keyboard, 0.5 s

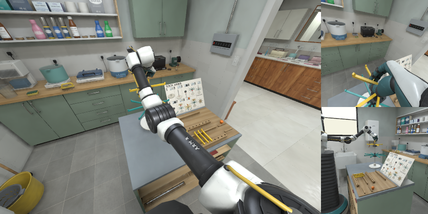R -115 280 690, -39 90 19, 39 -3 92, 4, tips 15 36 124, 24 55 126, 6 56 125, -10 42 57, -22 41 52. Base. Camera 692, 0 60 80, 100 0 0

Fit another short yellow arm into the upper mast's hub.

> a21 f20 w10 k1 q2 l1 x4
